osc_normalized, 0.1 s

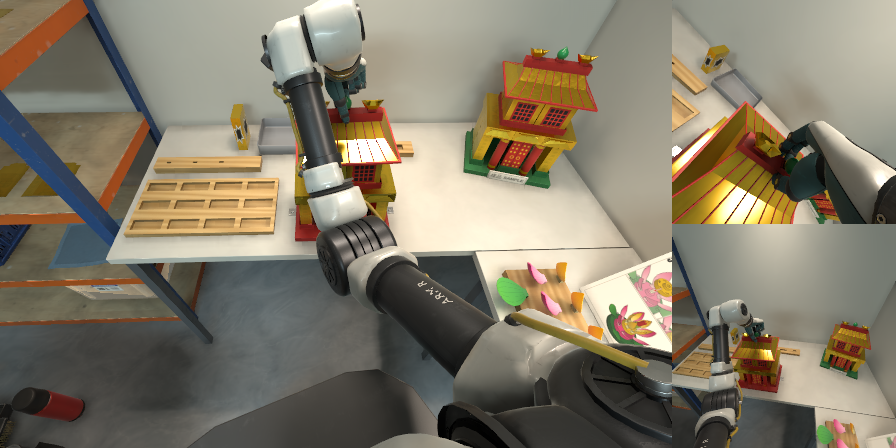R 614 -259 315, -6 -20 -98, 95 -31 0, 18, tips 14 29 124, 24 62 125, 6 62 125, -10 43 56, -22 42 50. Base. Camera 84 -30 692, 56 -23 -79, -36 -93 1

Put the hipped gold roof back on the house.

[0.000, 0.000, 0.000, 0.000, 0.000, 0.000, 0.92, -0.006, -0.031, 0.013, 0.006, 0.012, 0.006, 0.000, 0.013, 0.006, 0.000, 0.000, 0.000, 0.000, 0.000, 0.000, 0.000, 0.000, 0.000]
